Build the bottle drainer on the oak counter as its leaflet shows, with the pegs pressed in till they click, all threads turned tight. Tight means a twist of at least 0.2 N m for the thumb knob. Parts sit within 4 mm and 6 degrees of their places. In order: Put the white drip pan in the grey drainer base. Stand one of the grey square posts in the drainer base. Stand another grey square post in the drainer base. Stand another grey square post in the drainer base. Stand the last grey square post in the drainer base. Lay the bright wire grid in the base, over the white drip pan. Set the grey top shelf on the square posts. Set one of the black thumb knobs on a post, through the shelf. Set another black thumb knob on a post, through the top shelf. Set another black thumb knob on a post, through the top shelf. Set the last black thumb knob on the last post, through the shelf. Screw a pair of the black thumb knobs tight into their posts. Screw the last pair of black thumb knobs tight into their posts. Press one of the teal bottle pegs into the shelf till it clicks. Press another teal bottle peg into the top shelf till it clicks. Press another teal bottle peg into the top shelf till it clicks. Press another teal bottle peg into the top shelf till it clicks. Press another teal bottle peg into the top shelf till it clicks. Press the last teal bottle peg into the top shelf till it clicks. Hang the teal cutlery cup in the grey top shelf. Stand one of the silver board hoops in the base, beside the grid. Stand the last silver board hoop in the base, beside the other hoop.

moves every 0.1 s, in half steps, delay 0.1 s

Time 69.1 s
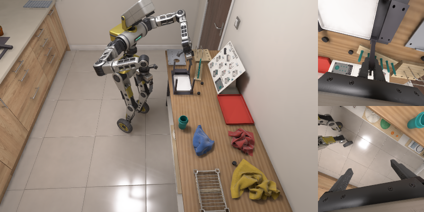C549 R485743500500600500571500430110e416708507 L582776611534594501498500600024e555701678

hold
hold
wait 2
L494482500
L489460500
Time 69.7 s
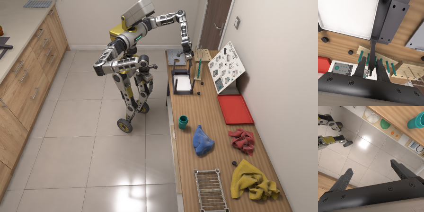C549 R485743500500600500571500430110e416708507 L582776611534594501498500600028e555701678

L490440499
L496432499
L500438500e489470506
L500454500
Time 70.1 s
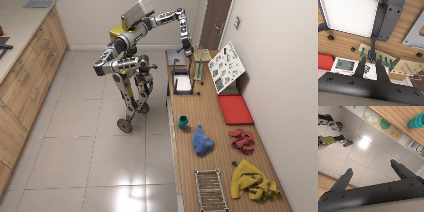C549 R485743500500600500571500430110e416708507 L580765610535594501498500600028e554696680

L500476500
L500492500
hold
hold
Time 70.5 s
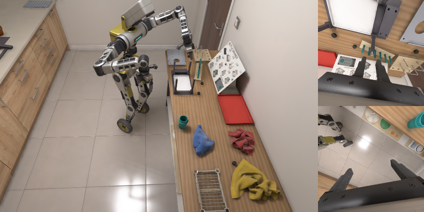C549 R485743500500600500571500430110e416709507 L580758611534594501498500600028e552693681

hold
B500500496
B500500488
B501500478
L499500499 B501500470
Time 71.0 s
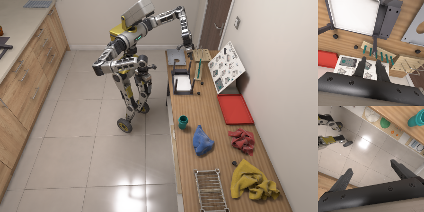C549 R482742499500600500570500428110e415708507 L580759607534594500500500600028e553693679

R499500499 B501500462
R497500500 L499500499 B501500454
R497500500 B501500447
L500500497 B501500441
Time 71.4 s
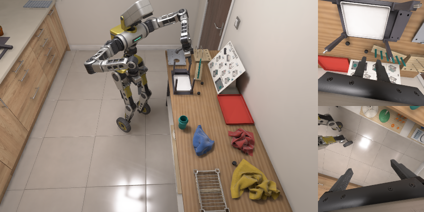C549 R465743495500600500561500420110e401709511 L576759591534594496512500599028e558693666

B501500435
B502500429
R497500500 L499498499500502500500 B502500425
B502500422
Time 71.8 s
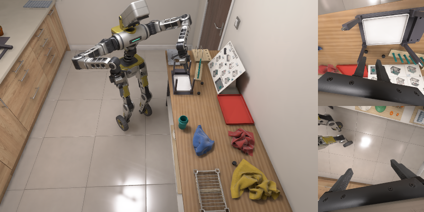C549 R438743493500600500543500410110e379709521 L565759564532594489532500595028e562693643

B501500419
B501500417
R500500500500502500500 B502499417
B502499418
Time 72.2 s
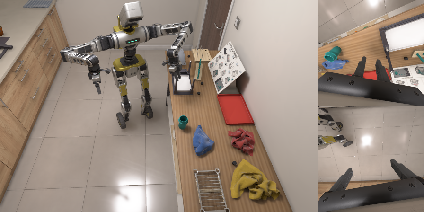C549 R400742500500600500517500401110e348709545 L542758533528594480557500582028e560693606

B502500419
B502500421
B502500424
B501500428
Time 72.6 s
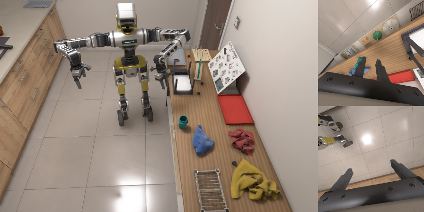C549 R374743511500600500495500400110e334709564 L519758515523594475573500568028e554693585

B501500433
L501500501 B501500439
B501500446
R501500499 B501500453
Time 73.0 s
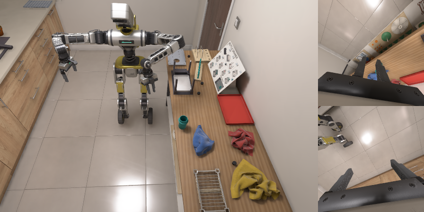C549 R351743527500600500476500403110e323709587 L495758502518594471585500553028e542693564

L501500501 B501500460
R501500499 B501500468
B501500477
R501500499500498500500 L503500500 B500500486
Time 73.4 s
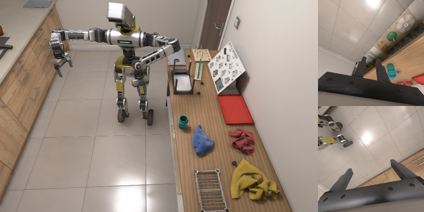C549 R340743538500600500465500406110e318709604 L479758497515594469591500542028e532693551

R503500497 L503500500500498500500 B500500494
B503500500
B509500503
B517500505
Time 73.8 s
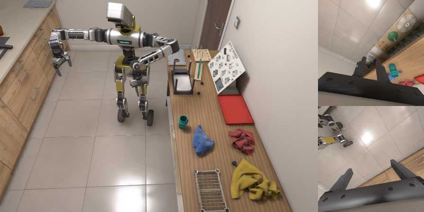C549 R339742538500600500465500406110e318709604 L479758496515594469591500542028e531693549

B523500507
B529500509
R500500500 B535501510
B542501512
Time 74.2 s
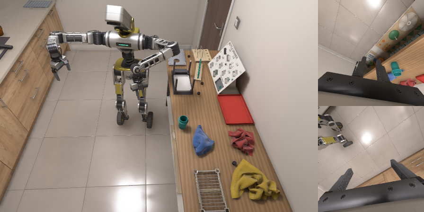C549 R340742523500600500467500406110e317709588 L481758484515594469589500545028e532693539

B547501514
B552500516
B556500517
B560501518
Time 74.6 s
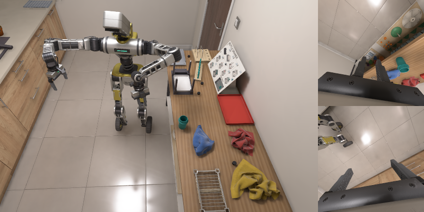C549 R342742500500600500471500404110e317709568 L484758467517594470588500548028e533693526

B564502519
B567502520
R501500499 L503502500 B569501521
B571501522
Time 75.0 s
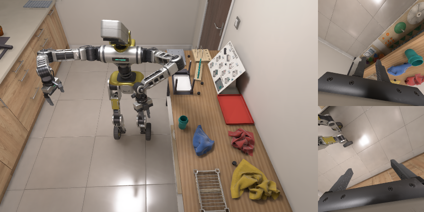C549 R348743466500600500477500403110e318709533 L491758441518594471585500553028e536693504

L500500500 B573501522
B574502522
B574502522
B573502522
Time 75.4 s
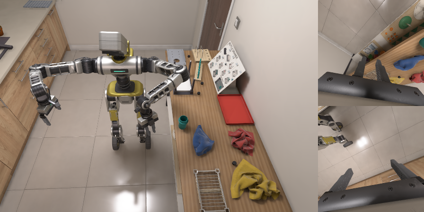C549 R356743429500600500483500401110e321709494 L500758413520594472581500559028e541693479

B571501522
B570501522
B568501521
B565501519
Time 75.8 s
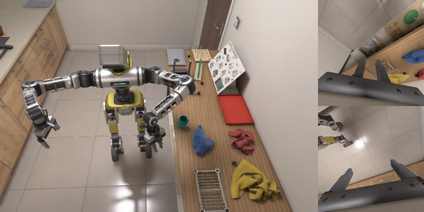C549 R367743388500600500490500400110e329709446 L513758384522594474576500565028e550693450

B561501518
B557501517
L499500501 B552501516
B547501515
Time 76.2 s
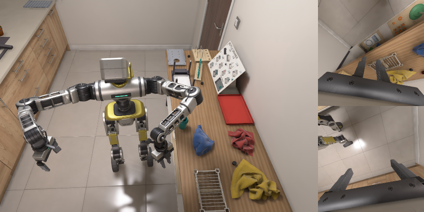C549 R377743360500600500496500400110e336709416 L523759363524594475573500568028e556693430

B542501513
B537500511
R499500501 B530500509
B524500507
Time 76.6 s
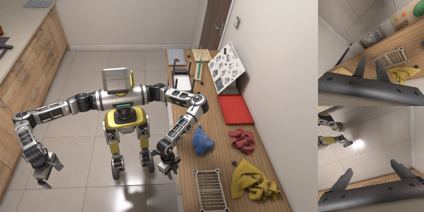C549 R384743343500600500499500400110e341709399 L529759351524594476571500571028e560693420

B517500505
B511500503
hold
hold
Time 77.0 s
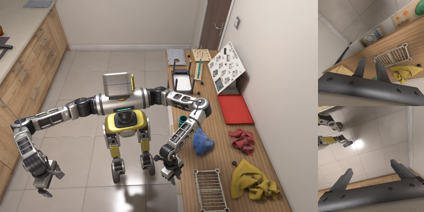C549 R387743336500600500500500400110e343709390 L532759345525594476570500572028e563693414

hold
L526512505503488503540
L557526507507476507540
L582538513510466513540
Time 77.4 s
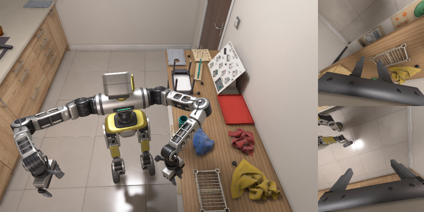C549 R387743336500600500500500400110e343709390 L538761347524595481563500577067e565695416

L594542515509460514513
L599544515507456515500e529530525
L601544514509456517500e524528524
L601544514507456518500e520530517
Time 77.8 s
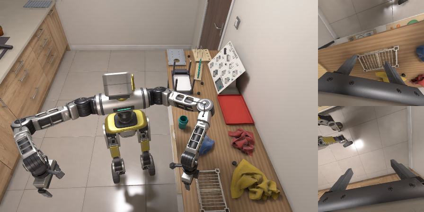C549 R387743336500600500500500400110e343709390 L556769349518598492540500592080e570701420

L598544514505456518500
L596544512503456517500
L592540511502460516500
L572532509500468511500
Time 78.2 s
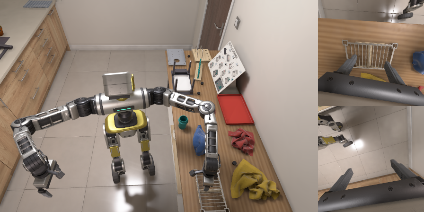C549 R387743336500600500500500400110e343709390 L579780352504600500505500600080e574710423

L550522506500478508500
L526512502499488504500
hold
hold
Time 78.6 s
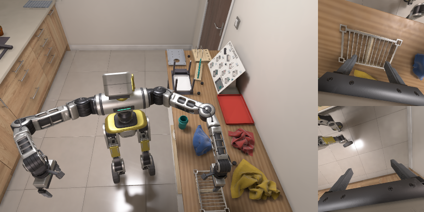C549 R387743336500600500500500400110e343709390 L586783353500600500494500600080e574713423

hold
hold
hold
L507524493500502500500
L510550487
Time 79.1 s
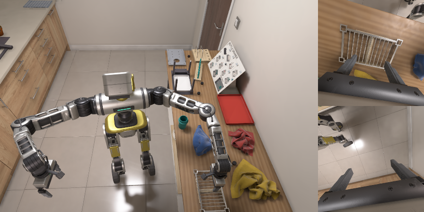C549 R387743336500600500500500400110e343709390 L586783353500600500494500600080e574713423

L508574489e485532475
L504584493e487536476
L501574499
L500556500
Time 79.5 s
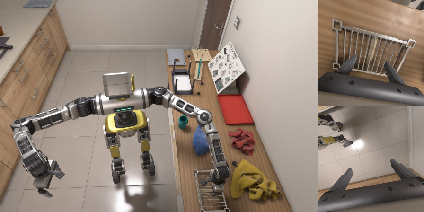C549 R387743336500600500500500400110e343709390 L588799351500600500495500600080e572720418

L501542499
L500534500
L500520500
hold
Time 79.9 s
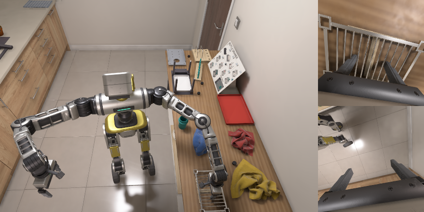C549 R387743336500600500500500400110e343709390 L588808351500600500495500600080e570725416

hold
L500500500500502500460
L500500500500502500460
L500500500500500500460
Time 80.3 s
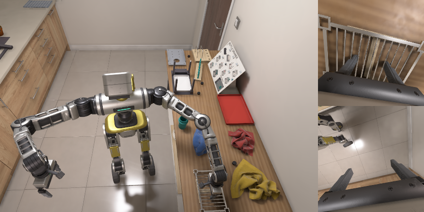C549 R387743336500600500500500400110e343709390 L588808351500600500496500600075e570726415

L500500500500500500490
L500500500500500500490
L500500500500500500490
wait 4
L500470500
L500438500
Re500500500 L500408500e513448515
L500392500
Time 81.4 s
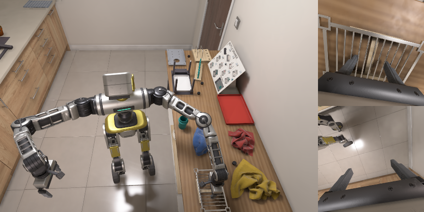C549 R387743336500600500500500400110e344709390 L588800351500600500496500600075e572720418

L499384499
L499386501
L500388500
L500394500e494454503
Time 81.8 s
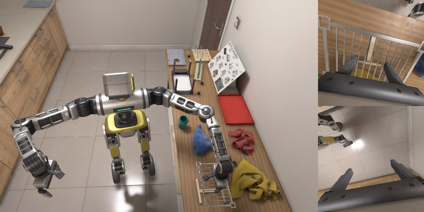C549 R387743336500600500500500400110e344709390 L588776351500600500496500600075e573709421

L499416499
L500440500
L500468500
hold
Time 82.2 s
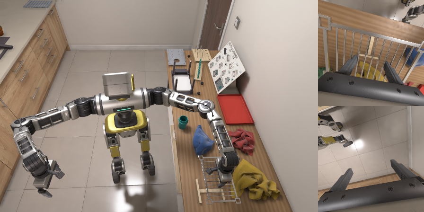C549 R387743336500600500500500400110e344709390 L588760351500600500496500600075e572704421

hold
hold
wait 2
B496500502
B489500506
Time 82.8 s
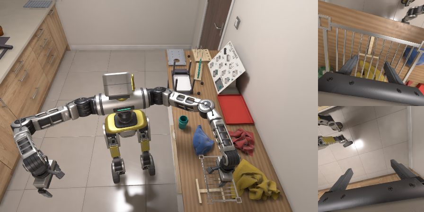C549 R387743336500600500500500400110e344709390 L588759351500600500496500600075e572704421

B480500510
B472500513
B464499516
B456499520
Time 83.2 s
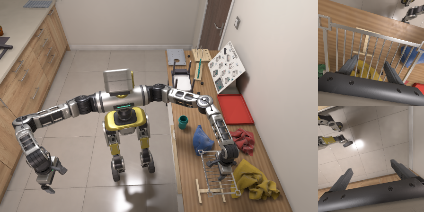C549 R389743342500600500503500400110e344709394 L589759362500600500493500600075e571704432

B450499524
R500498503 B445499526
L500498503 B440498528
R500500500 B435498530
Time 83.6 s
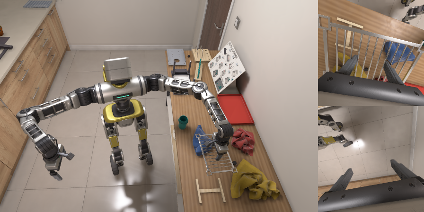C549 R391743358500600500509500400110e343709407 L590759391500600500487500599075e567704460

B432498532
L500496503 B430498533
B429498533
B429498533
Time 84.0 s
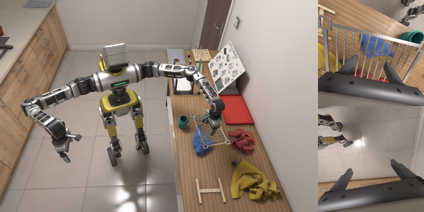C549 R393743380500600500519500402110e340709425 L588759433500600500477500597075e559704499

B429498533
B431498533
B434498532
B438498530
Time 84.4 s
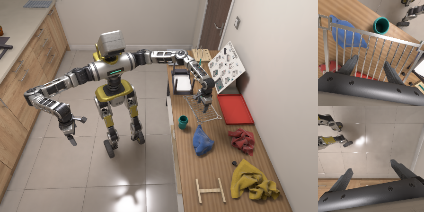C549 R393743404500600500528500404110e336709443 L581759476500600500468500595075e546704539

B442498527
B447499524
L500498497 B454499521
B461499519
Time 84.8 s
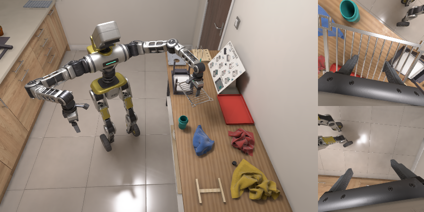C549 R391742424500600500536500407110e331709458 L572759511500600500460500592075e532704571

R500502497 L500500494 B468500516
B475500512
B484500507
L500500500 B493500503
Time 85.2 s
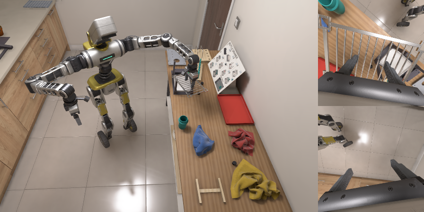C549 R389742435500600500541500409110e328709466 L566759530500600500456500590075e523704588

R500502497 B500500504
B507500513
B513500525
R503500500 B519501536
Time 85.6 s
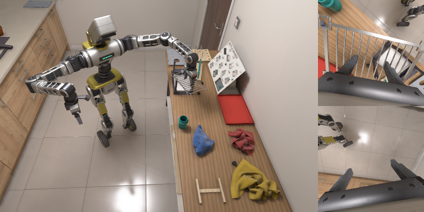C549 R393743435500600500544500410110e333709462 L567759535500600500453500588075e523704593

R504500499 L501500501 B524501546
B529502555
R503500500 L503500503 B534502564
B537502570
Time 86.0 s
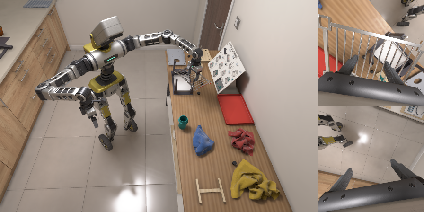C549 R417743428500600500554500416110e351709450 L577759550500600500442500582075e526704600

L501500501 B539502575
L499498501500498500500 B541503577
B542503579
R501500501 B541503578
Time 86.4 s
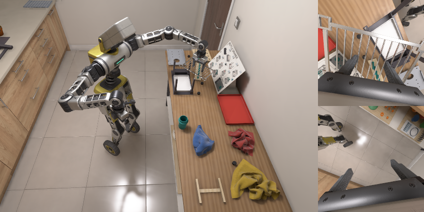C549 R460743423500600500571500430110e392709430 L590759578500600500426500567075e529704616

B539503576
B537503571
B535502565
B531502558
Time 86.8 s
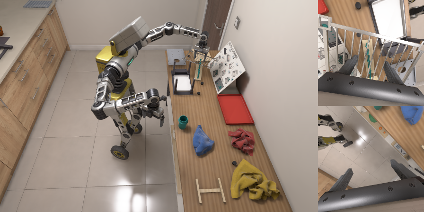C549 R505743429500600500585500448110e437708420 L597759609500600500412500548075e528704632

L500498497 B526501549
R496498499 B520501539
B515500529
L499496496 B509500517
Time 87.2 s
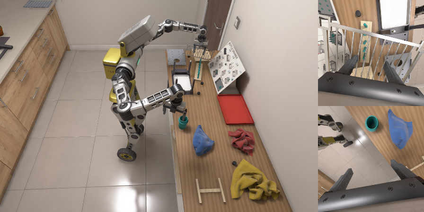C549 R534743439500600500592500461110e468709419 L598759630500600500406500534075e526704642

R497500497 L501496496500502500500
hold
hold
hold
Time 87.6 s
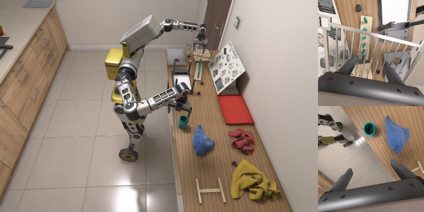C549 R539743441500600500593500464110e473709419 L598759633500600500405500532075e526704644

L500500500
hold
hold
hold
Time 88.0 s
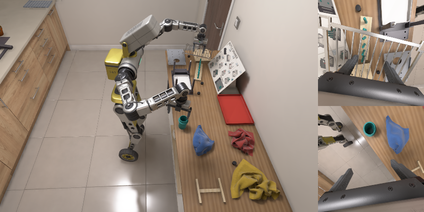C549 R539743441500600500593500464110e473709419 L597759633500600500405500532075e526704644

L487498479500514500500
L471500458500530500500
L456498436500542500500
L449498423500550500500
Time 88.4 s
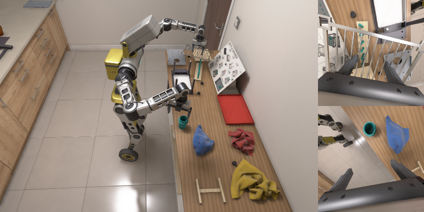C549 R539743441500600500593500464110e473709419 L592759625500600500413500550075e523703647

L445500416500556500500
L443500418499558501500e492490506
L443500418499556501500e497490500
L443500415500556503500e504492493
